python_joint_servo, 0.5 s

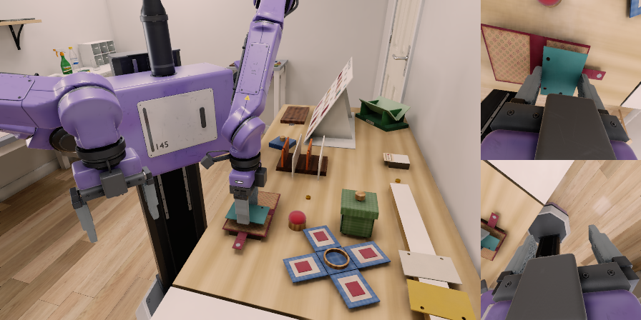R joints 152 58 47 130 -29 -99 88, 368 -209 977, 0 0 -100, 0 -100 0, 94. L joints 156 2 37 130 -19 -41 110, 335 65 860, 0 0 -100, 65 -76 0, 65. Torso joints 658. Base. Camera 831 -232 1303, -77 44 -47, 52 85 -5
right.servo_j([2.647, 1.006, 0.819, 2.268, -0.513, -1.725, 1.543])
right.gripper.move(0.094)
left.servo_j([2.714, 0.040, 0.654, 2.266, -0.332, -0.715, 1.926])
left.gripper.move(0.065)
torso.move(0.658)
base.move(0.000, 0.000, 0.000)

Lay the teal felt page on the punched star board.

left.servo_j([2.690, 0.018, 0.642, 2.260, -0.350, -0.680, 1.919])
left.gripper.move(0.061)
base.move(0.000, 0.000, -0.001)
